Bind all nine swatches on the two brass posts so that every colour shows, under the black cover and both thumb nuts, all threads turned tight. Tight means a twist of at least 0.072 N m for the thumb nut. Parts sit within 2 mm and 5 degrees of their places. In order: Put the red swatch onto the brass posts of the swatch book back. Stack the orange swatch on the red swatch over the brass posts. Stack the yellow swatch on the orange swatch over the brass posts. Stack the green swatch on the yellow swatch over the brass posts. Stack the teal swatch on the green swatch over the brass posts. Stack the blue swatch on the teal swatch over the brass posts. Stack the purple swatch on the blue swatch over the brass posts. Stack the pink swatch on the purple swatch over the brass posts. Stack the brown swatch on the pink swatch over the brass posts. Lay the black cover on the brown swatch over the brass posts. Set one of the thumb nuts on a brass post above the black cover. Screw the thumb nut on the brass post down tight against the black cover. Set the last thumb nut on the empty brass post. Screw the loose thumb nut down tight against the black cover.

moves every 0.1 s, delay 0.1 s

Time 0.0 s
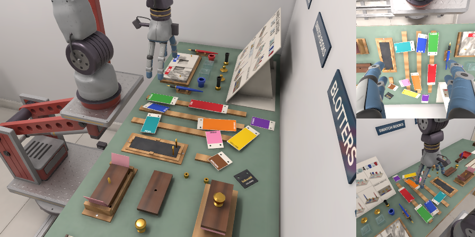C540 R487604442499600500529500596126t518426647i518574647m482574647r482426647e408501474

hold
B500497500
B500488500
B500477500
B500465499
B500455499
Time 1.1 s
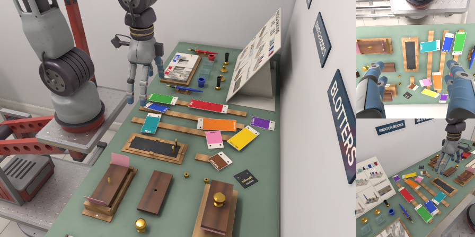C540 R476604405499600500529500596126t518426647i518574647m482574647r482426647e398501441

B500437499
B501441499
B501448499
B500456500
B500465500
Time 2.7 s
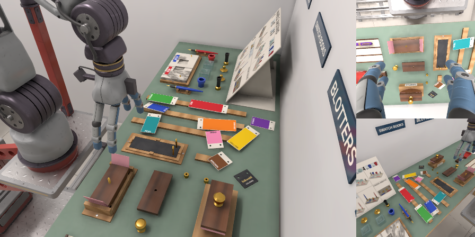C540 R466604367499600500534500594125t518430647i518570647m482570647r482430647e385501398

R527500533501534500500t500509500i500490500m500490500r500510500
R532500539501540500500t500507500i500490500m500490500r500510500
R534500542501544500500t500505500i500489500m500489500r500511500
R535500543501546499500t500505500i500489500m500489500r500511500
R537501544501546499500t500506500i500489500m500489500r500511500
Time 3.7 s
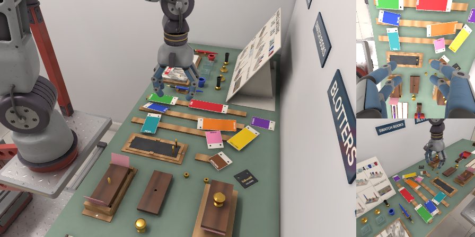C540 R501608409499600500595500470068t518454647i518538647m482538647r482462647e418502396

R540546548501550500500t500509500i500495500m500495500r500505500
R541550548501551499500t500509500
R540550548501551499500t500505500
R539549547501549499500t500505500
R536544543501545499500t500504499i500494499m500494499r500506499
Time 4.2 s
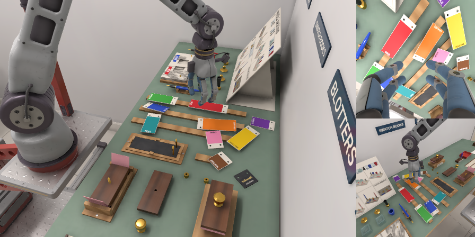C540 R522632435499600500532500405047t518467647i518530647m482530647r482470647e449515410

R530536535501537500500t500503500i500499500m500499500r500501500
R522524524501527500500t500501500
R513513513500515499500i500502500m500502500r500498500
R506506506500507499500
hold
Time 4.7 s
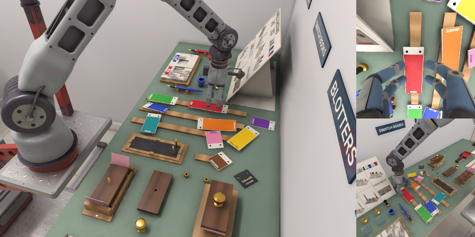C540 R536649451499600500473499404042t518471647i518529647m482528647r482471647e466529422

hold
hold
hold
hold
R501502499
R502504499
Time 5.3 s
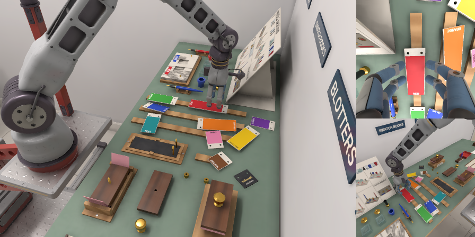C540 R537649452500600500471500404042t518471647i518529647m482529647r482471647e466530422

R502507500
R501509500
R501510499
R500509499
R500508500
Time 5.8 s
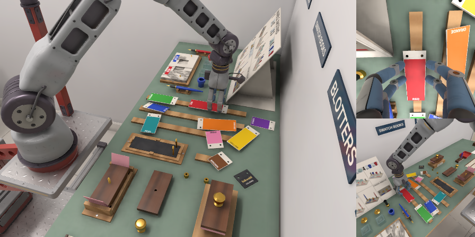C540 R537654451500600500471500404042t518471647i518529647m482529647r482471647e468532423

R500505501
R500503500
hold
R500501500
hold
Rt500502500r500501500
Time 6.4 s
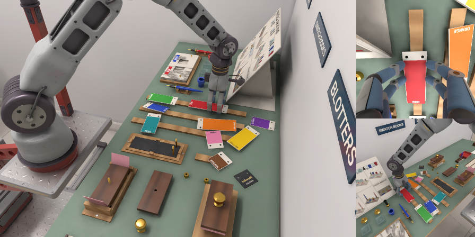C540 R537655451500600500471500404043t518471647i518529647m482529647r482471646e469533423

Rt500505500r500505500
Rt500506500
Rt500506500
Rt500506500r500501500
Rt500502499i500497499m500497499r500502499
Rt500505498i500492498m500492498r500507498
Rt500508497i500489497m500489497r500511497
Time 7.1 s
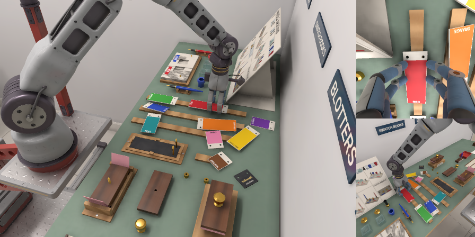C540 R538655452500600500471500404038t518476647i518530647m482530647r482473647e469533423

Ri500489498m500489498r500512498
Rt500509497i500488497m500488497r500513496
Ri500487497m500487497r500514496
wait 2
R500498499
R498492498
R494478494
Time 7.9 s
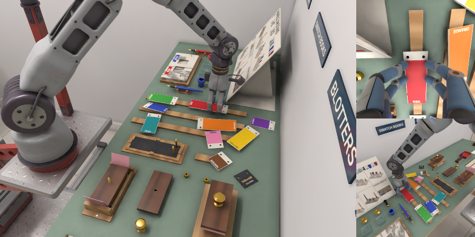C540 R537655451500600500471500404035t518477646i518528646m482527646r482474646e469533423

R488467488
R479466478
R470473469500500500500
R464484463
R460495460500500500500
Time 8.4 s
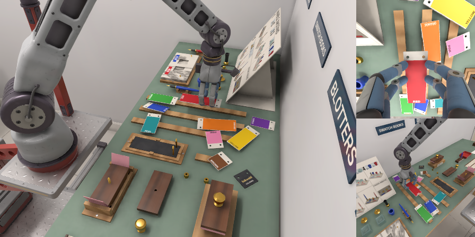C540 R526640440501600500471501404035t518477646i518528646m482527646r482474646e457520416

R459500458
R459500457
R459500458499500500500
R459500459
R460502459
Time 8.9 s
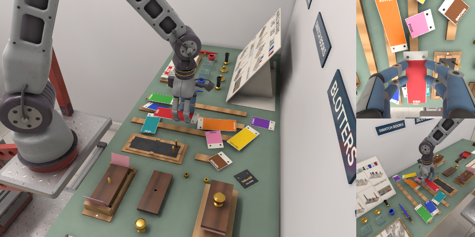C540 R504639418501600500471501404035t518477646i518528646m482527646r482474646e440509404

R462504460500500500500
R467506467
R474507475499500500500
R485505484
R493503492
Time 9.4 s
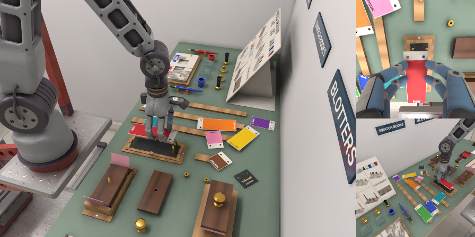C540 R486642400502600501471501404035t518477646i518528646m482527646r482474646e427504396

hold
R499500500
hold
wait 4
R501500499
R504501499
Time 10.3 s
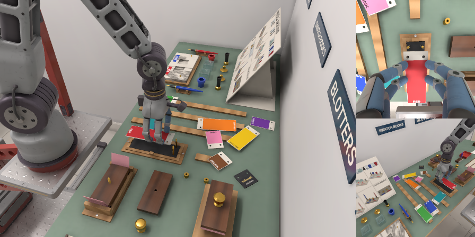C540 R485642399502600500471500404035t518477646i518528646m482527646r482474646e426504395

R505502499
R505502499
R505501499
R506501499
R505501498
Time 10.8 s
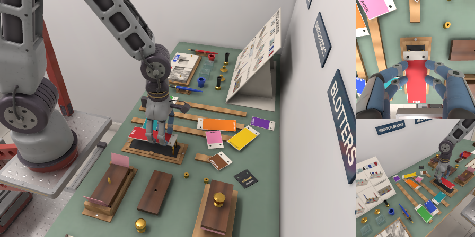C540 R488643398501600500471500404035t518477646i518528646m482527646r482474646e429505395

R505502498
R504503499
R502505500
R500505500
R500505500
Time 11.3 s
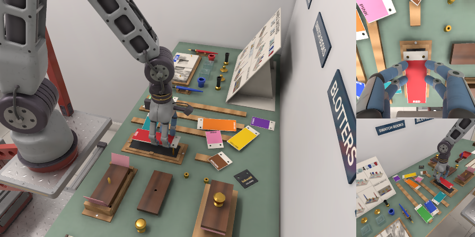C540 R489645398501600500471500404035t518477646i518528646m482527646r482474646e432506395

R500505500
R500506500
R500504500
R500502499
R500501499
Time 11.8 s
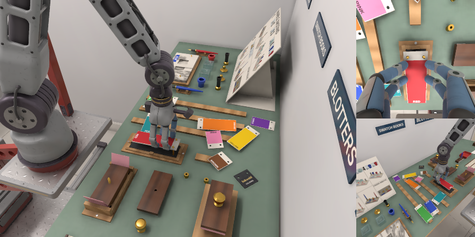C540 R490647398501600500471500404035t518477646i518528646m482527646r482474646e434506395

R500502501
hold
R500502500
R500503500
R500500500
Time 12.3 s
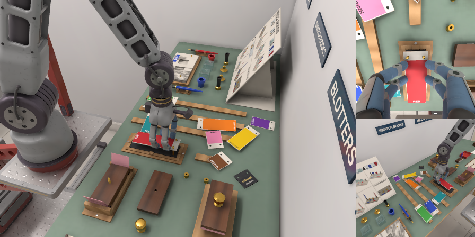C540 R490648398502600500471500404035t518477646i518528646m482528646r482474646e435507395

hold
hold
hold
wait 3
R500500501
R499500502
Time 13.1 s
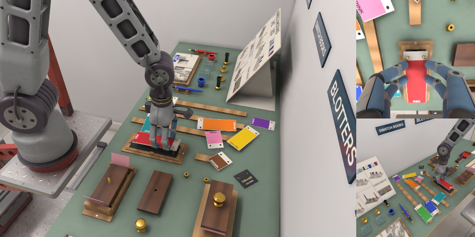C540 R490648398502600500471500404035t518477646i518528646m482528646r482474646e434507395

R499500501
R499501499
R500501499
R501501500
R501501501
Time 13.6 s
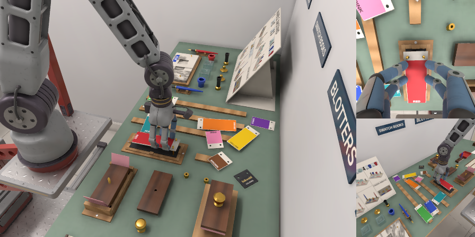C540 R489648398502600500471501404035t518477646i518528646m482528646r482474646e435507395

R500502500
R499503500
R499504500
R500504500
R501505500
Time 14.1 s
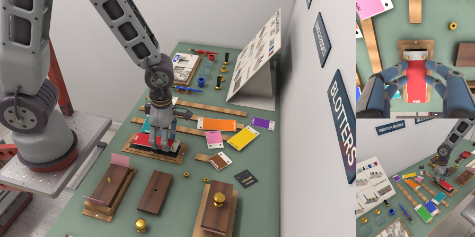C540 R489649398502600500471500404035t518477646i518528646m482528646r482474646e436507395

R500505500
R500505500
R500505500
R500505500
R500504500
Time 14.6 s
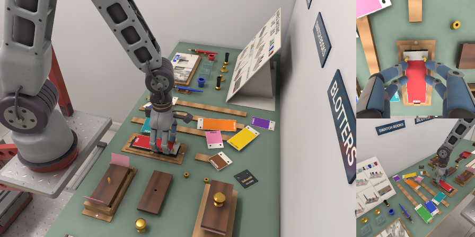C540 R489652398501600500471501404035t518477646i518528646m482528646r482474646e439508396

R500505500
R500505500
R500505500
R500503500
hold
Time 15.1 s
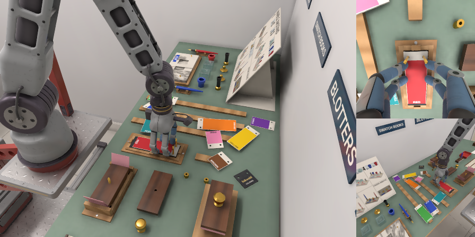C540 R489655398501600500471500404035t518477646i518528646m482528646r482474646e441509396

R500500500
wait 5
Rt500507498i500489497m500489497r500512497
Rt500499499i500497499m500497499r500503499
Rt500488500i500507500m500507500r500491500
Rt500484500i500512500m500512500r500487500
R500496500r500486501
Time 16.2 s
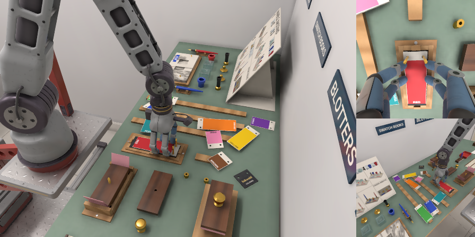C540 R489654398501600500471501404043t518471646i518530646m482530646r482471646e441509396

R500490500r500492500
R501480501499498500500
R503473502499494501500
R507475505499484501500
R513483508498474500500
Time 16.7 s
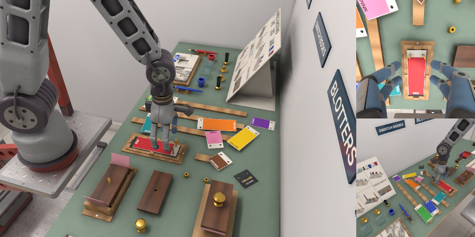C540 R490645399501600499478499402062t518461646i518539646m482539646r482461646e434506396

R519491512497462500500
R523497515497454500500
R524501516497449499500
R524500516497448498500
R525500516497447498500
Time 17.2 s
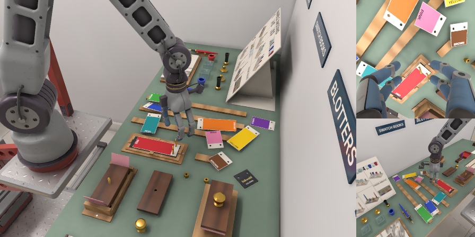C540 R502642406504600496555494417062t518461646i518539646m482539646r482461646e436507399

R526500517497447497500
R525500516498447497500
R524500516499447497500
R524501515499449496500
R524502514500451496500
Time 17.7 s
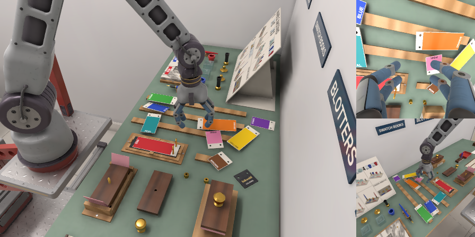C540 R516642415511599500599489501062t518461646i518539646m482539646r482461646e443510402

R523505514501452497500
R522508513501453497500
R522509513501454497500
R523510513502454497500
R522511513502456497500
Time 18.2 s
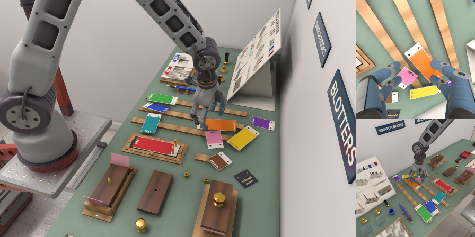C540 R528646422511599513562483577062t518461646i518539646m482539646r482461646e453516403

R518510511502462498500
R514508508502471499500
R509505505501483499500
R504502503500492499500
hold
